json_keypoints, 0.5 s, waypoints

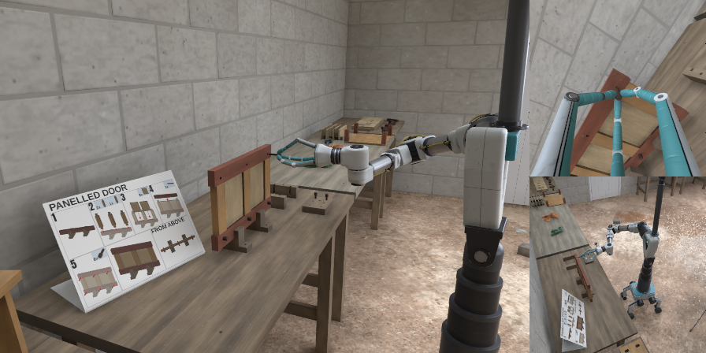R 718 -25 1096, 98 19 -7, -7 -1 -100, 7, tips 0 -9 198, 10 6 198, -9 5 199. Base. Camera -79 1221 1439, 55 -79 -28, -82 -57 0
{"arm": {"points": [600.5, -47.9, 1103.8, 718.9, -24.9, 1109.2, 717.1, -25.3, 1082.1], "thumb": [0.0, -8.7, 197.9], "index": [9.8, 5.9, 198.4], "middle": [-8.5, 4.7, 198.5]}, "base": [0.0, 0.0, 0.000]}

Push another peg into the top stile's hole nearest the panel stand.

{"arm": {"points": [614.8, -45.5, 1104.3, 733.9, -22.4, 1117.0, 730.7, -23.3, 1073.6], "thumb": [1.0, 10.3, 190.9], "index": [-19.1, -12.1, 183.5], "middle": [19.6, -8.2, 184.5]}, "base": [0.2, 0.1, 0.000]}
